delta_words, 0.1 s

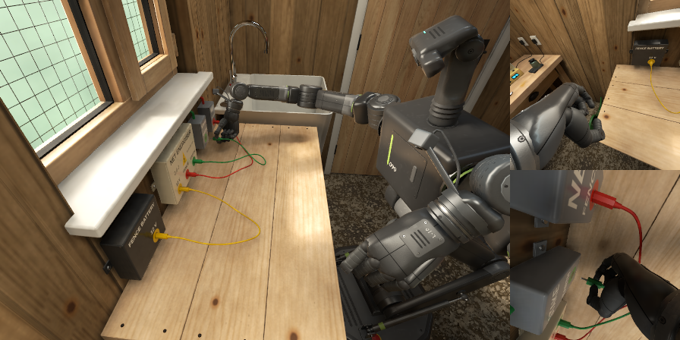R -162 574 920, -47 42 -78, 9 90 42, 2, tips 18 34 106, 19 57 108, 7 45 62, -10 43 56, -22 42 51. L 165 379 247, -21 93 32, 84 0 54, 13, tips 17 -27 107, 17 -66 107, 7 -43 74, -10 -40 66, -22 -39 59. Base. Camera 641, 0 62 79, 100 1 0

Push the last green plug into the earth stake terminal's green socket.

R left 4 down 1 away 3 tipnear 1 close 2t501512494i502487493m500500500r500500500l500500500 L right 0 tipaway 0 open 1t500500500i500500500m500499499r500500499l500500500 B500500500
